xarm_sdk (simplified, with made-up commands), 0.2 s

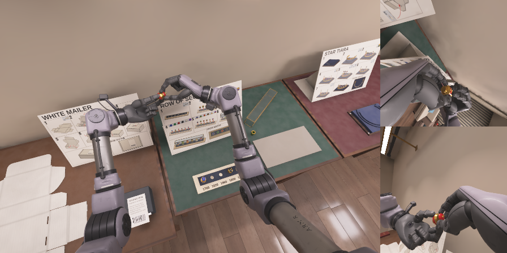R 660 -57 377, 14 90 -42, 71 20 67, 11, tips 14 33 124, 22 61 126, 5 57 125, -12 42 56, -28 40 51. L 659 -29 367, -1 -92 39, -46 35 82, 19, tips 15 -30 124, 22 -66 125, 5 -63 125, -12 -43 56, -28 -40 51. Base. Head -17 60. Camera 223 -20 877, 47 -15 -87, -30 -96 0
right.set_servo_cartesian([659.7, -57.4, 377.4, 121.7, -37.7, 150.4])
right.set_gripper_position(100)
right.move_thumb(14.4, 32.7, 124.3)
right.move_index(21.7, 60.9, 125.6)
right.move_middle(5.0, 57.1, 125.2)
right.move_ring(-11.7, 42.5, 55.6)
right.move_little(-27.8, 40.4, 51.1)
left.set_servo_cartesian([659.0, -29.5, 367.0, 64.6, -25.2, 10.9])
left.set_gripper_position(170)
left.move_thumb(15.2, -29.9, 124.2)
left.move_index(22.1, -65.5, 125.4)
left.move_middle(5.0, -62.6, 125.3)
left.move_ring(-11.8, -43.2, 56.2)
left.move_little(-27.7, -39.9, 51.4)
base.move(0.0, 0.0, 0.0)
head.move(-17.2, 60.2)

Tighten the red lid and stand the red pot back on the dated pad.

right.set_servo_cartesian([660.0, -57.6, 377.5, 121.7, -37.8, 150.3])
right.set_gripper_position(0)
right.move_thumb(18.4, 42.7, 121.8)
right.move_index(20.6, 52.6, 123.2)
right.move_middle(5.0, 54.5, 124.1)
right.move_little(-27.5, 40.2, 51.5)
left.set_servo_cartesian([658.9, -29.7, 367.3, 64.5, -25.3, 10.9])
left.set_gripper_position(180)
left.move_thumb(15.1, -29.1, 124.1)
left.move_index(22.1, -66.2, 125.2)
left.move_middle(5.0, -63.4, 125.1)
left.move_ring(-11.7, -43.3, 56.1)
left.move_little(-27.4, -39.9, 51.3)
base.move(0.0, -0.1, 0.0)
